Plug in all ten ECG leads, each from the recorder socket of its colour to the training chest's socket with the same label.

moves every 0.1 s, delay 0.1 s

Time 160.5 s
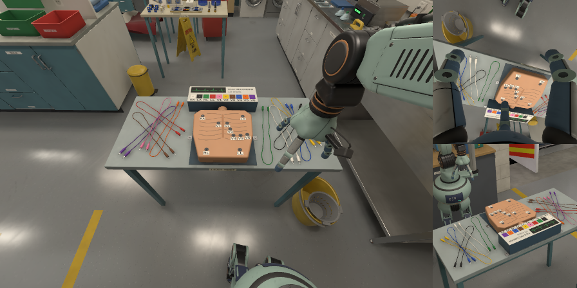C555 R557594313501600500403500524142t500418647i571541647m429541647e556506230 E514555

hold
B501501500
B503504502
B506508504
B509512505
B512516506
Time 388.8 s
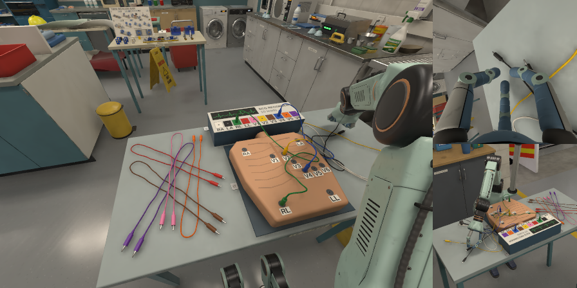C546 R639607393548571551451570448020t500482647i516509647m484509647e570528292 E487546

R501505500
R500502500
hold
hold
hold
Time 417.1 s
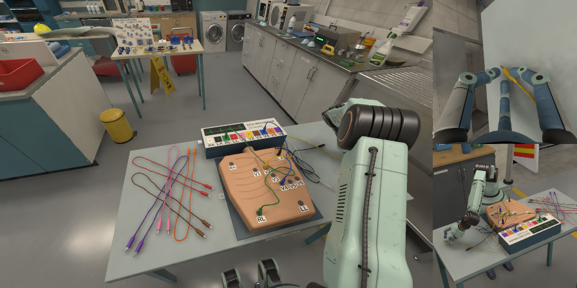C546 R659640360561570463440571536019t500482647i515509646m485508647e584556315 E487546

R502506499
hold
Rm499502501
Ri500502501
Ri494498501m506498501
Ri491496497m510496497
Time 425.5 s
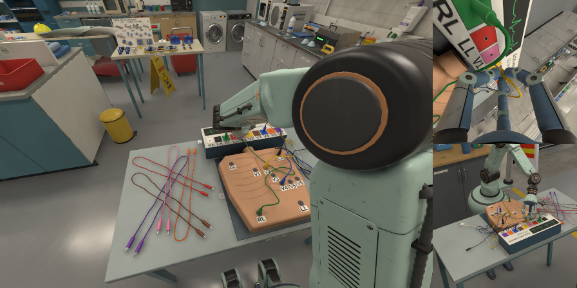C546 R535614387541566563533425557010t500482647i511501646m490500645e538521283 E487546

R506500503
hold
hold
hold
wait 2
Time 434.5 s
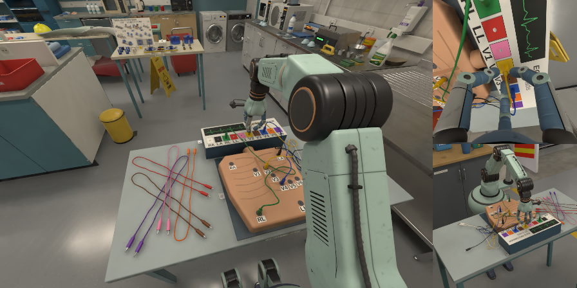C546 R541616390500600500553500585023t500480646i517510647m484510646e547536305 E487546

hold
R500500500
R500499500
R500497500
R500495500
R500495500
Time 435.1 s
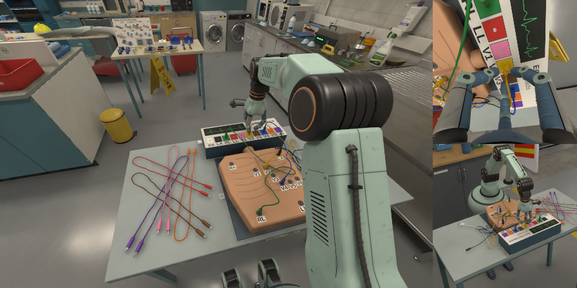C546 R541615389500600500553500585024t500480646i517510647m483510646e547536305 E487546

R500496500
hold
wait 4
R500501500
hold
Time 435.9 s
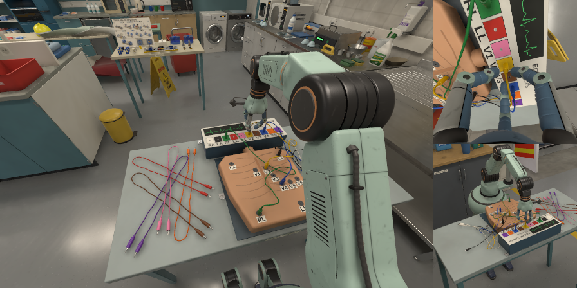C546 R541614389500600500553500585024t500480646i517510647m483510646e547535304 E487546

hold
hold
Rt500502499i497498499m503498499
Rt500508497i489493495m510494495
Rt500504499i495497498m504497498
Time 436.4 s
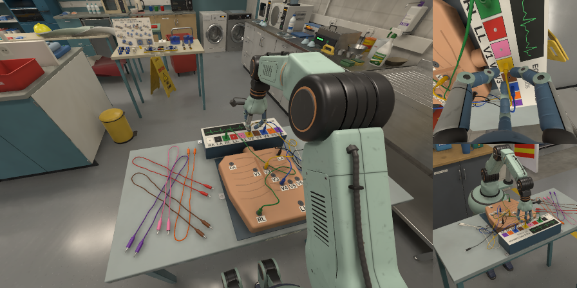C546 R541614389500600500553500585021t500481646i516509646m485509646e547536305 E487546

Rt500509496i489494494m511494494
R500498500t500499501i500500501m499500501
R500495500t500496503i506504504m494503504
R502488500t500494503i508505504m491505505
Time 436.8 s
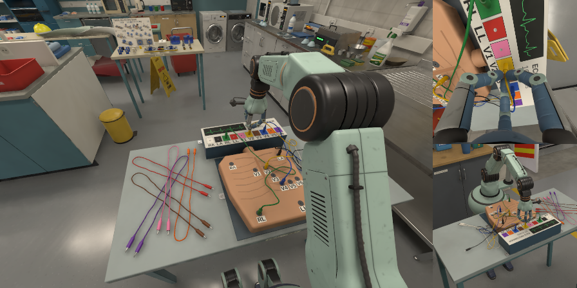C546 R541614389500600500553500585007t500487644i510506644m491505643e547536304 E487546

R506479499m495503503
R512475499500497501500i502501500
R519476498498493502500
R523482498496489502500
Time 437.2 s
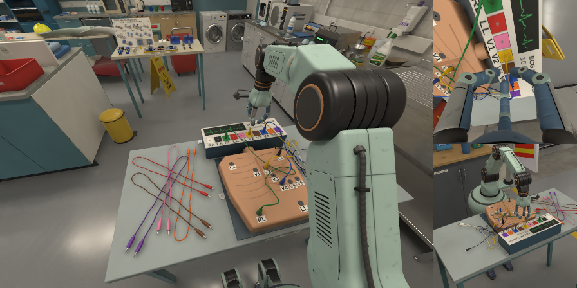C546 R545605389499600500550501586020t500482646i516509647m484509647e548534303 E487546

R522488498496485502500
R520493498496483502500
R519495498495482501500
R521496499495482501500
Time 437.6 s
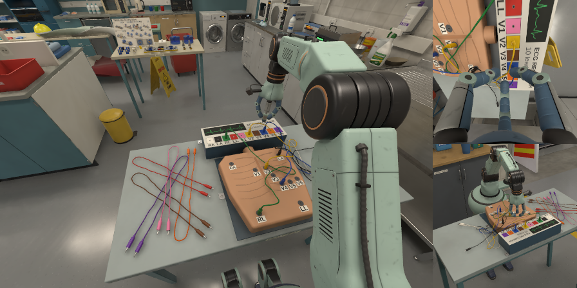C546 R554600388497600493530507595020t500482646i516509646m484509647e552536305 E487546

R521498499494482501500
R521498498495483500500
R521499498495483500500
R520500498495483500500
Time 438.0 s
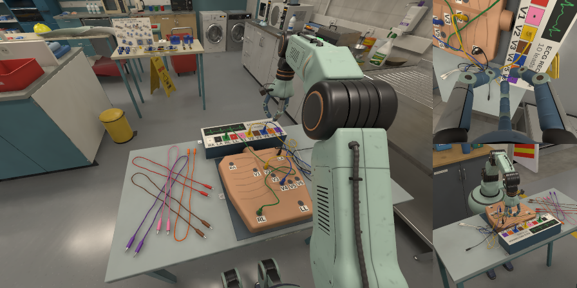C546 R563598387499599485503515599020t500482646i516509646m484509647e556541310 E487546

R520501498495483499500
R520502498494482499500
R521502498494482499500
R520503498495483498500
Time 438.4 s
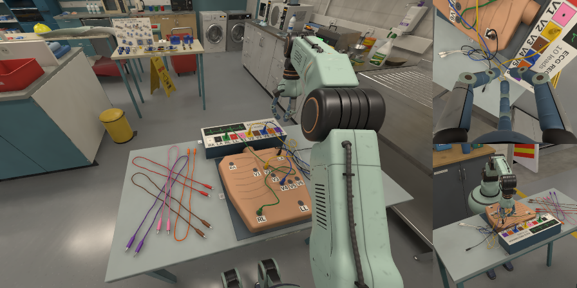C546 R572599386505597477477524594020t500482646i516509646m484509647e559546314 E487546

R520503498496483498500
R519503498495483498500
R520503498495482497500
R520505498496483497500
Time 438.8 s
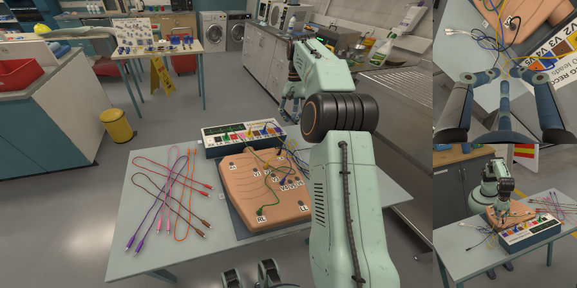C546 R581600385514595472455531584020t500482646i516509646m484509647e561550316 E487546

R519505497496483497500
R519506497496483496500
R519506498496482496500
R519506497497482496500
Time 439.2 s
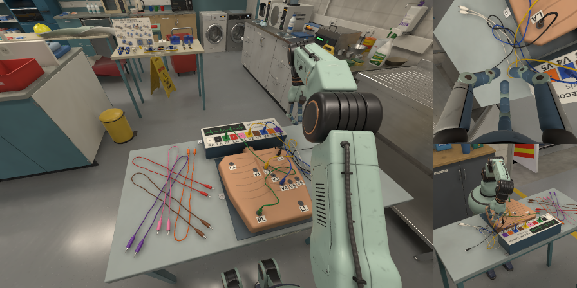C546 R590602384526592472436539567020t500482646i516509646m484509647e562549316 E487546

R518507497497483496500
R518508497497483495500
R517509498498482495500
R517510497498482495500
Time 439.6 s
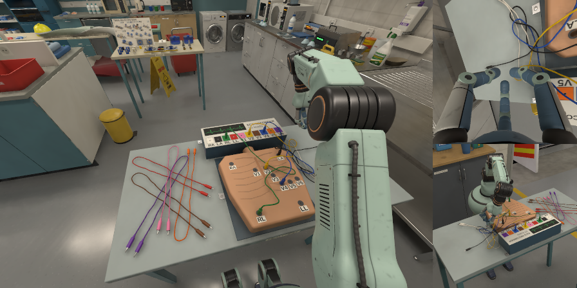C546 R599605383539589476424546546020t500482646i516509646m484509647e561545313 E487546

R517510497498483495500
R517511497498483495500
R516512497499483495500
R516513497500483495500
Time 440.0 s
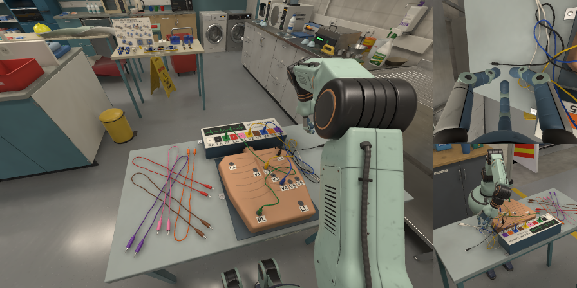C546 R607610382551585485418553523020t500482646i516509646m484509647e560539308 E487546

R515514497500482495500
R514515497500482494500
R512516497500483494500
R511518497500483495500
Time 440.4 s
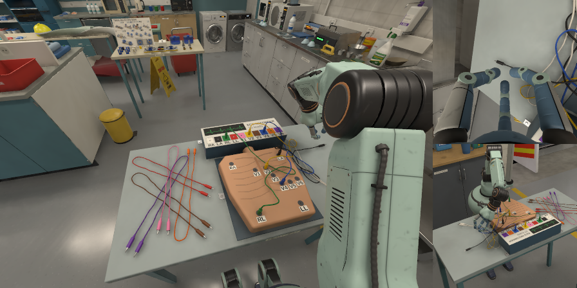C546 R613616381560580499420560501020t500482646i516509646m484509647e560534303 E487546

R509519498501482495500
R507520498501482495500
R505520498501483495500
R504519498502484495500
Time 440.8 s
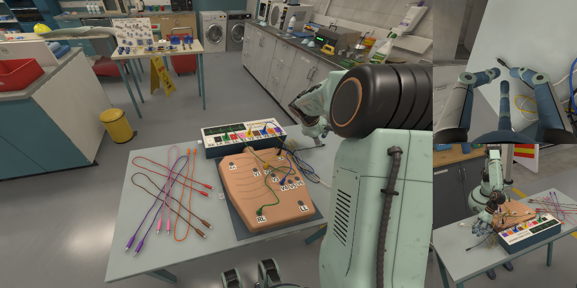C546 R617625381564575516427566481020t500482646i516509646m484509647e560531300 E487546

R503517498502486496500
R502516498501488497500
R501514499501492498500
R500511499501496499500
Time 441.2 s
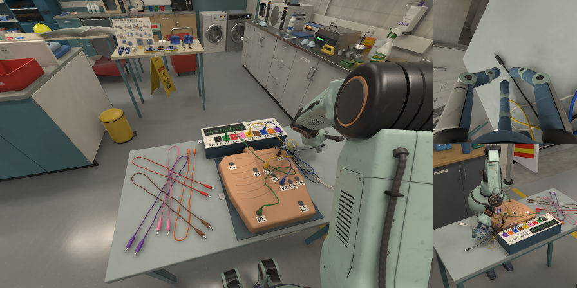C546 R618632380563571530436570469020t500482646i516509646m484509647e561530298 E487546

R500508500
R500504500500499500500
hold
R500500500
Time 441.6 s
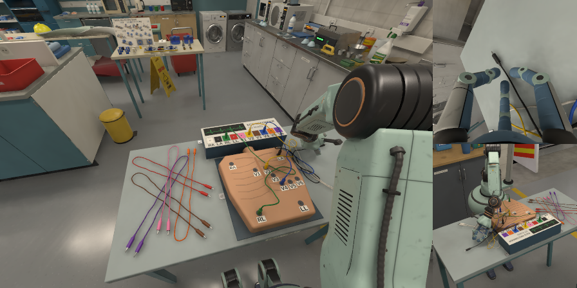C546 R618635380563571533437571467020t500482646i516509646m484509647e561531299 E487546

hold
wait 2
R508499505500503500500
R516500512500506500500
R522502517500508500500
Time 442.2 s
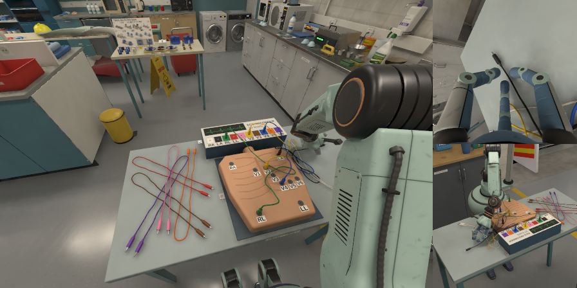C546 R620634381563571532437571469020t500482646i516509646m484509647e562531300 E487546

R525504519500510499500
R521510516500509499500
R514515510500507500500
R508515505
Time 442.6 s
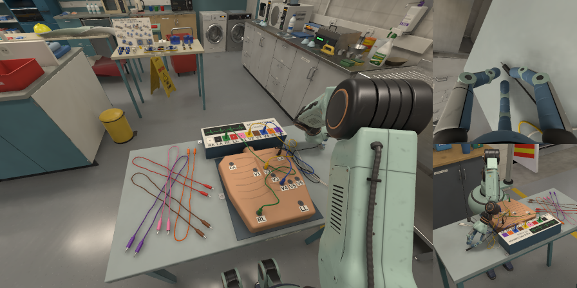C546 R629637388567571523433571477020t500482646i516509646m484509647e566540308 E487546

R505513502
R502507501
hold
hold
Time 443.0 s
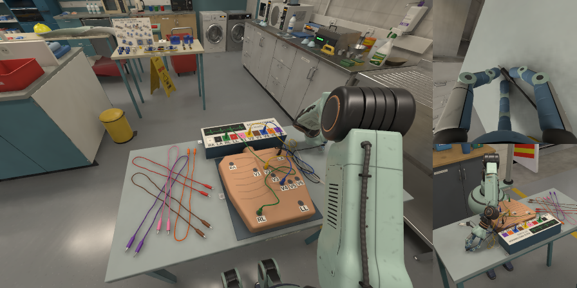C546 R632642390568571521432571479019t500482646i516508646m485508646e568544312 E487546

Ri491496497m510495496
hold
R500501500
Rm506499498
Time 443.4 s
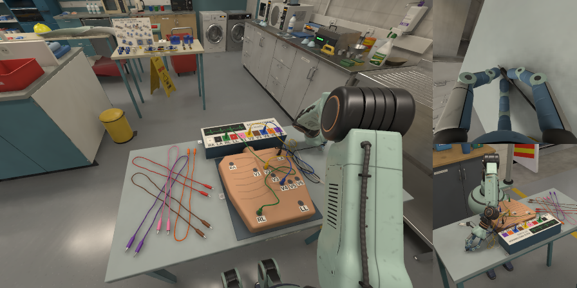C546 R632642390568571521432571479013t500482646i512506645m489504645e568544312 E487546

Ri495500498m505500498
hold
hold
Rm505500498
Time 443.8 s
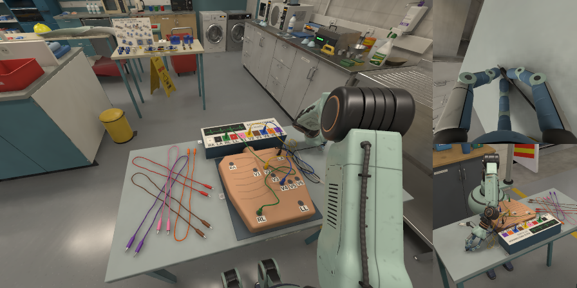C546 R631642390568571521432571479013t500482646i512506645m489504645e568545312 E487546

Ri495499498
hold
hold
R500495500
R500491500
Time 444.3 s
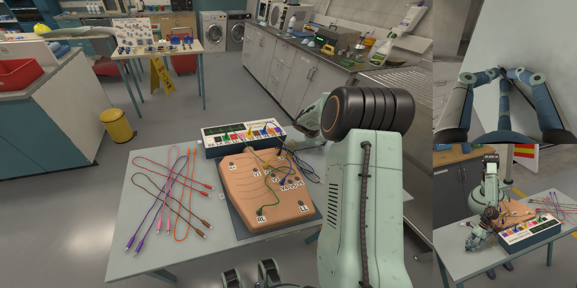C546 R631642390568571521432571479013t500482646i512506645m489504645e568544312 E487546

R500493500
hold
hold
Ri490496497m510496496
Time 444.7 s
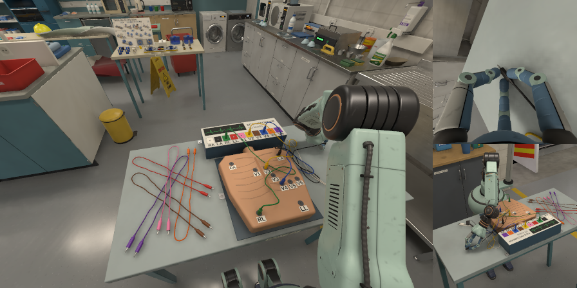C546 R631640390568571521432571479013t500482646i512506645m489504645e567543311 E487546

Ri482492491m517493491
Ri482492491
Ri483495492m516496492
Ri484498493m516499493
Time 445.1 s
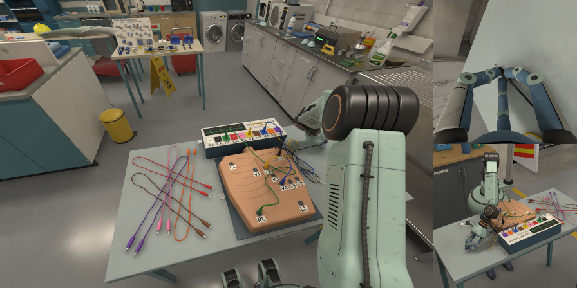C546 R631640390568571521432571479010t500482646i511501645m490500645e567543311 E487546

hold
hold
hold
hold
R499493500
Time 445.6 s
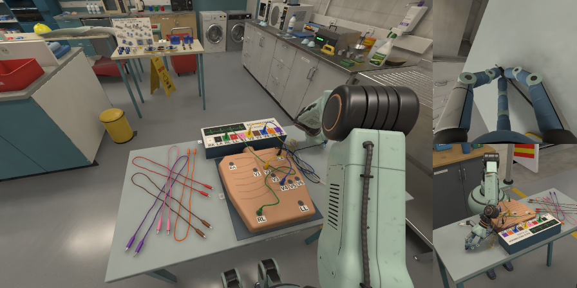C546 R631640390568571521432571479010t500482646i511501646m490500645e567543311 E487546

R498485499500501501500
R494479499499502504500
R488475499498504508500
R479469497497506512500
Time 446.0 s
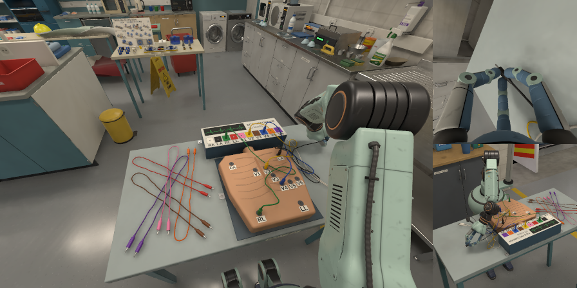C546 R629633389565574519429568480010t500482646i511501646m490500645e567541309 E487546

R470467495496507515500
R462470495496507517500
R458474495497508517500
R457477494497508517500
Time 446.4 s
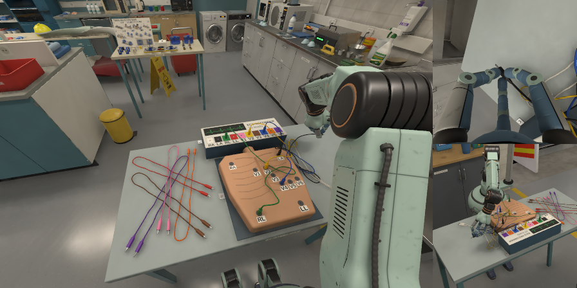C546 R615620387549587509414550485010t500482646i511501646m490500645e564535304 E487546

R456479493497508518500
R455482493498508518500
R455485494499508517500
R455487493499508517500
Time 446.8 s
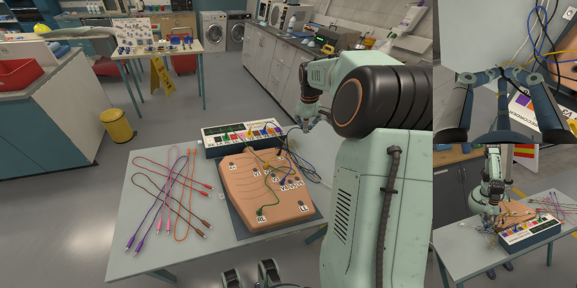C546 R596612384526597502404526495010t500482646i511501646m490500645e561532300 E487546

R454487492499508518500
R455489492500508518500
R454490492500508517500
R453491492501508517500
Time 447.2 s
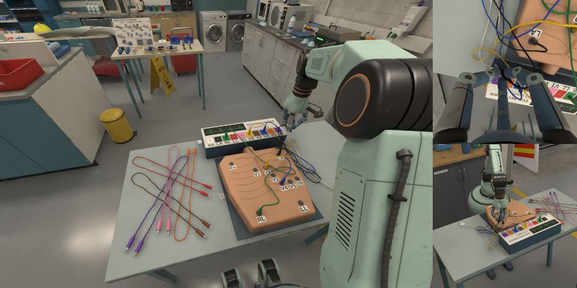C546 R575607380501600501400501506010t500482646i511501646m490500645e559528297 E487546

R454493492502508517500
R454494492502508518500
R453495492502508518500
R452496491503508518500
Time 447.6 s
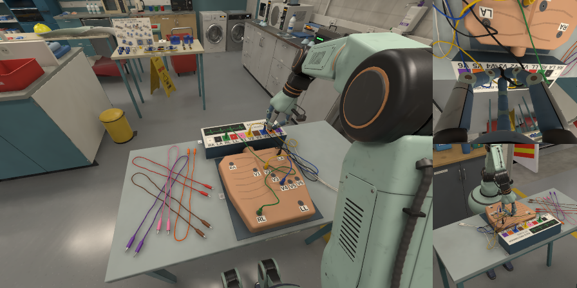C546 R554603377476597505404476517010t500482646i511501646m490501645e556524291 E487546

R453497491504508517500
R453499491504508517500
R453501491504508516500
R452504491505508516500
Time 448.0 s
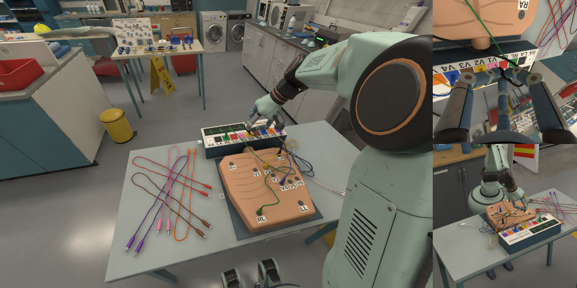C546 R533602374454588514416452525010t500482646i511501646m490501645e553520284 E487546

R454508492505508516500
R462515498505507515500
R471522504505506513500
R480523509503504508500
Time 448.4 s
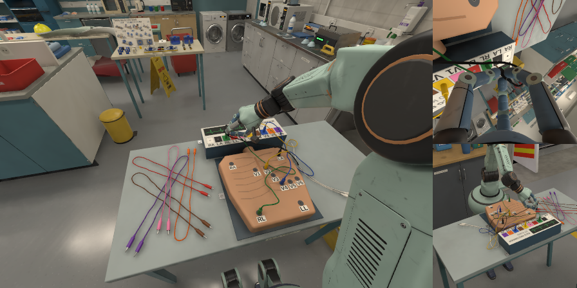C546 R514606372438574526432433528010t500482646i511501646m490501645e551517280 E487546

R486520512501502504500
R491516511
R494511508
R496507506
